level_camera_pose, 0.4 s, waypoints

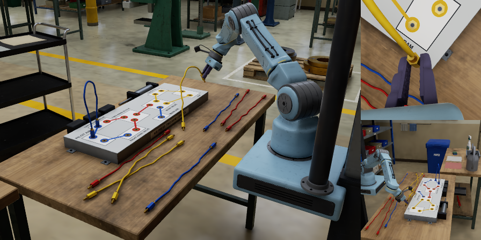R 111 550 1715, -53 83 -16, -28 0 96, 14. Base. Camera 685, 0 42 91, 100 -1 0
R528637679447583484472500596014 B500500500

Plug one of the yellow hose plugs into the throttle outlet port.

R492639685423563493491500600000
